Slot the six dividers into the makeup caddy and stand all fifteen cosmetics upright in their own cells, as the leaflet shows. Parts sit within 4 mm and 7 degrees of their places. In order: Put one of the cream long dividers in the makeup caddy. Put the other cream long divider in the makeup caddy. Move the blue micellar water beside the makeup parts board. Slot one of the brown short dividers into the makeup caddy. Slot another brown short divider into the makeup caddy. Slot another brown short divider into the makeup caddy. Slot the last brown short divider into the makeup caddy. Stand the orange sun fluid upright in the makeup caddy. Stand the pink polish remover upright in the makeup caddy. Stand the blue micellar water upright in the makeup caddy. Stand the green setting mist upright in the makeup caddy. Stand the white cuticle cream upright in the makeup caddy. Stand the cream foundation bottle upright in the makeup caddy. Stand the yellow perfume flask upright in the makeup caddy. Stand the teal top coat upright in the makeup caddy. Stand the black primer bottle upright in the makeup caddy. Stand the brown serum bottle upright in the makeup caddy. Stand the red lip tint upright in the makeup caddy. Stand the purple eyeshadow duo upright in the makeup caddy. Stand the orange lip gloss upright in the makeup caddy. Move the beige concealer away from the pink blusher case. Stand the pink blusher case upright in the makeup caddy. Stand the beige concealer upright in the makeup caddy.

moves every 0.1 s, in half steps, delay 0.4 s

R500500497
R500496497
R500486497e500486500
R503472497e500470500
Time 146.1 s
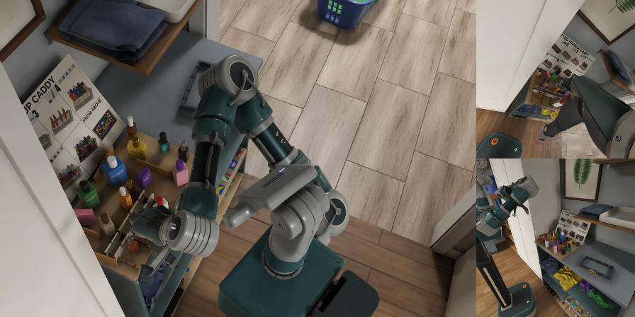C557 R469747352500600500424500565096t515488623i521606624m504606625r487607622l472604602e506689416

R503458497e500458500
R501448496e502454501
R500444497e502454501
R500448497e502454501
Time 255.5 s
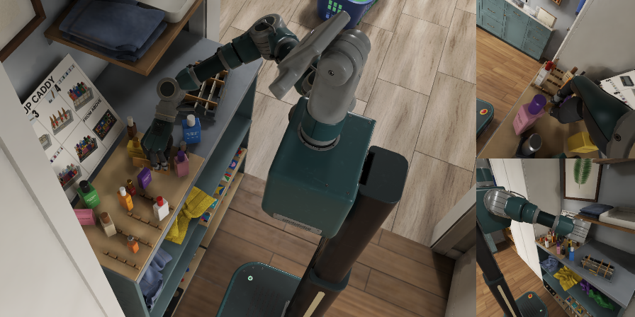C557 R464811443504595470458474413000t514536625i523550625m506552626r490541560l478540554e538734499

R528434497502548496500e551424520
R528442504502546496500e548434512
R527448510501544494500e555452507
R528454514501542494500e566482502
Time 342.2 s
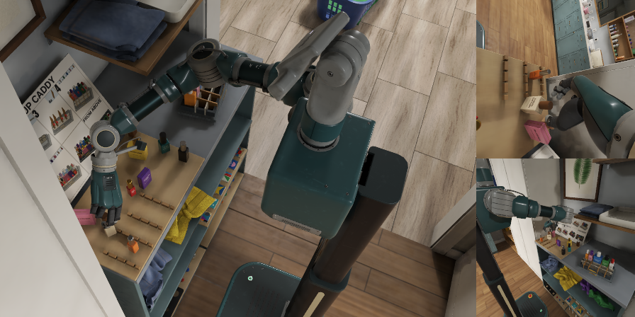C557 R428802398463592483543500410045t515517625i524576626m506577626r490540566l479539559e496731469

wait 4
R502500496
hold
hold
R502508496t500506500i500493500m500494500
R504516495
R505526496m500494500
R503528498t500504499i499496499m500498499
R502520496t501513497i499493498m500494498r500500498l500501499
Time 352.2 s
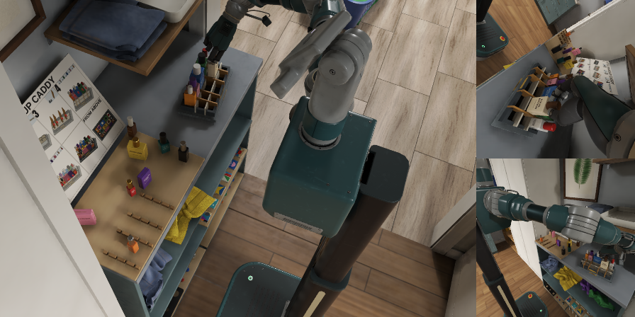C557 R499797540466593511468500405013t515533624i524560625m506561625r490543556l478542551e569713507

R500518497
R500510497e490520497
hold
hold
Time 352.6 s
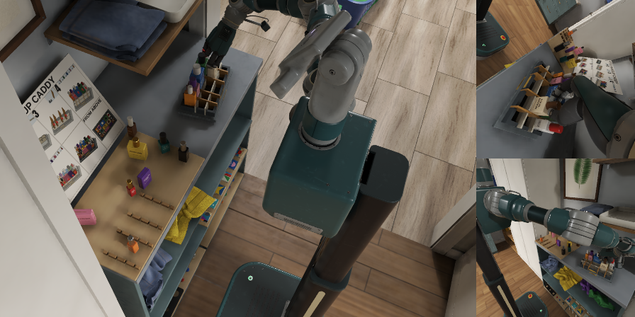C557 R499803540466593511468500405013t515533624i524560625m506561625r490543556l478542551e567717507

hold
hold
Rt501509497i499497499m500495498
R502498496t501500500i500499500m500499500
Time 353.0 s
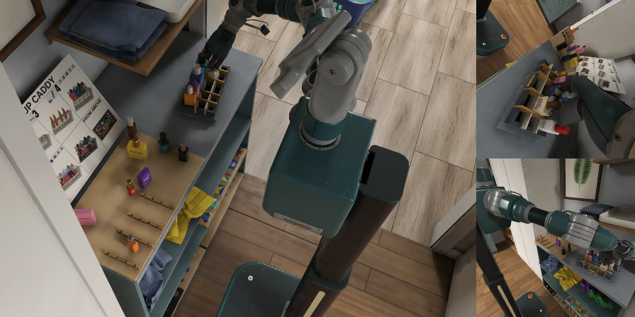C557 R499806540466593511468500405013t515532624i524560625m506561625r490543556l478542551e566720506

Rt500499500i500501500m500501500
R502494496t500499500i500502500m500502500e500512497
R502484496t500499500i500503500m500503500e504506499
R502476496t500498500i500503500m500503500
R500478497t500497500i500503500m500503500
Rr500499501l500499501
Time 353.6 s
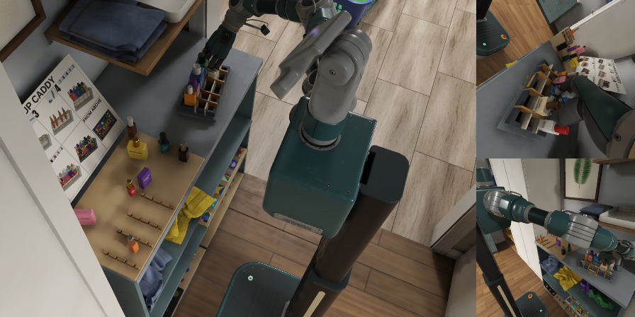C557 R499806540466593512468500405016t515530625i524561625m507562626r490543556l478542551e566720506

Rr500499502
Ri500501500r500498506l500499504
R501494494t500498500i500503501m500502500r500499505l501497505
R503480490500502500500t500497500i500504501m500503500r500499503l501498506
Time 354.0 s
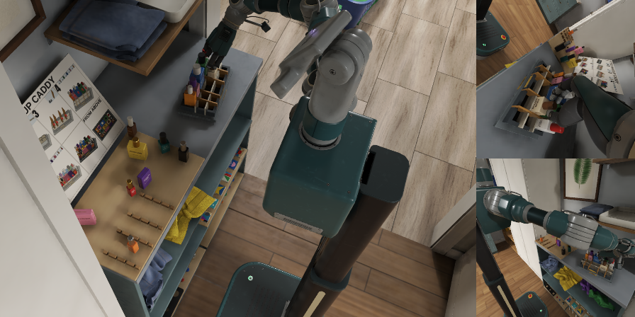C557 R499802540466593512468500405022t515528625i524564625m507565626r490543556l478542551e569719506

R503464483500504500500i500503500r500498503l500500503
R502454459500512500500r500498503l500501503
R504454430501522502500r500499503l500500502
R505466405501530502500
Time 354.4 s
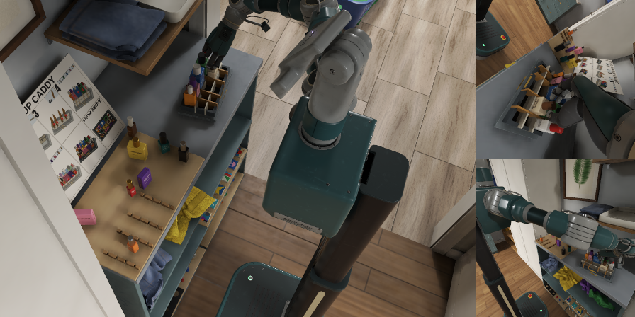C557 R499801540466593512467500406027t515526625i524567626m507568626r490541561l479539556e570718506

R503480392501534502500r500501501
R498492388500538500500r500501501
R493498391498538501500r500501501
R491500405500532503500
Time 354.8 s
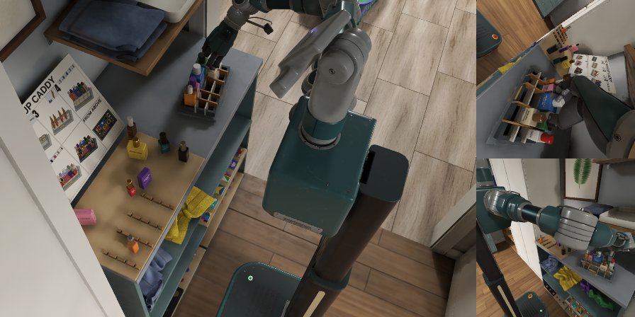C557 R499794531467593516457500410030t515525625i524569625m507569626r490539564l478539559e579712506

R488498422500528503500
R485498432500526500500
R484498440500522500500
R481498447501520502500
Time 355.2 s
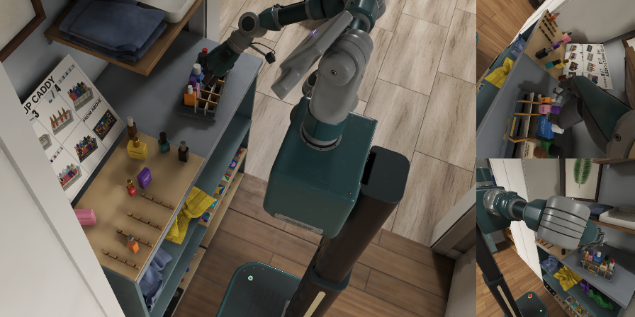C557 R499792509472593524435501424030t515524625i524569625m507569626r490540565l478539559e592703502

R482498451500518500500
R481498450498518501500
R475498449500522500500
R467500445501526502500
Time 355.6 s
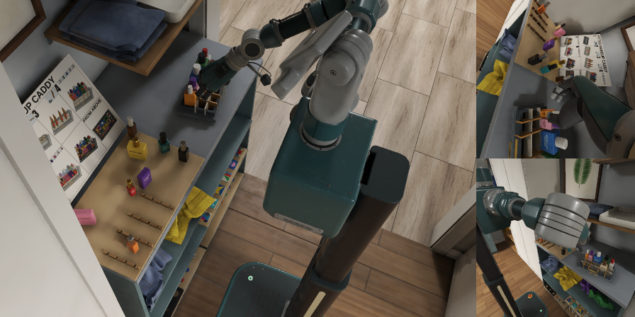C557 R496792496477592530422501438030t515524625i524569625m507569626r490540566l478539559e592703502

R459500443501530502500
R446500443501534502500
R432498441503536500500e414566511
R422498443503538500500e392570504
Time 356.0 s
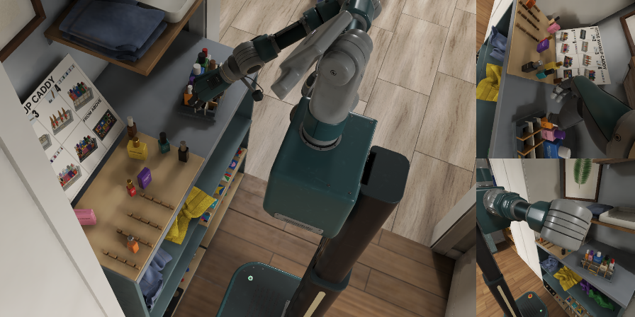C557 R491792487481593533415501448030t515524625i524569625m507569626r490540566l478539559e590706503

R414496446503538500500
R410498451503538500500
R406498455503538500500
R401502458503538500500
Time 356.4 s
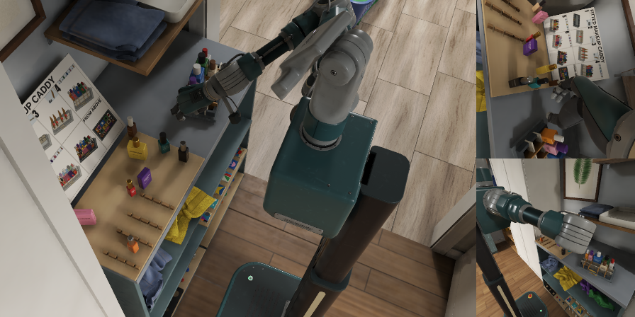C557 R477792474490592538404500474030t515524625i524569625m507569626r490540566l478539559e570721506

R399506462502536499500
R409516470502532499500
R428526476503526500500
R458534486501516502500
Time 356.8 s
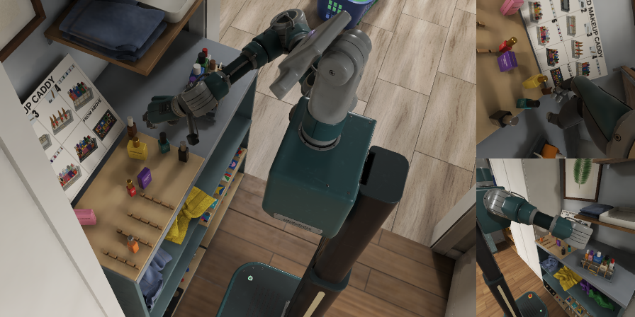C557 R460792466499592540400500497030t515524625i524569625m507569626r490540566l478539559e550732502

R483532493e480512482
R497518500501502502500
hold
hold
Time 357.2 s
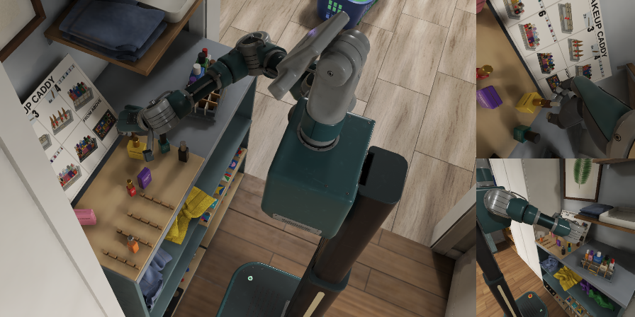C557 R443796460509591540402501519030t515524625i524569625m507569626r490540566l478539559e528742490

R501500494
hold
hold
hold
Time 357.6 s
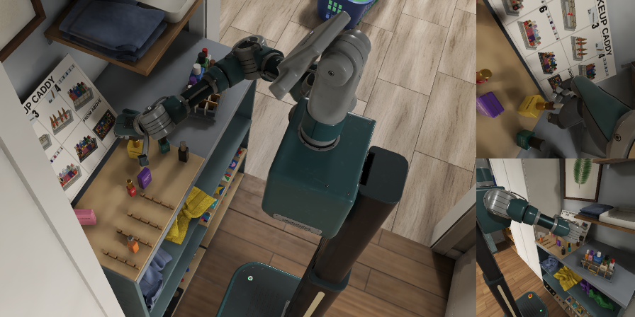C557 R442800460509591540402500521030t515524625i524569625m507569626r490540566l478539559e525744488

hold
hold
hold
R502500499
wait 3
R504508499
R506520501
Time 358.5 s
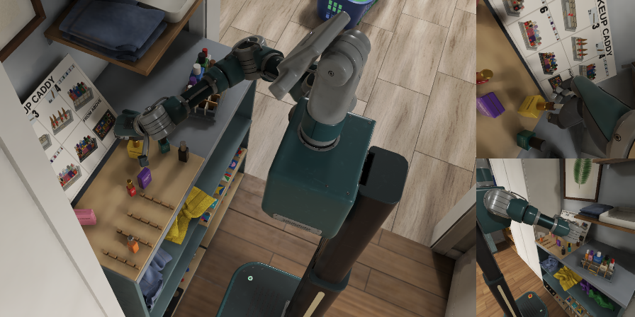C557 R441800460509591540402500521030t515524625i524569625m507569626r490540566l478539559e525744488

R504532499
R502536499
R502530496
R502518496
R500506497
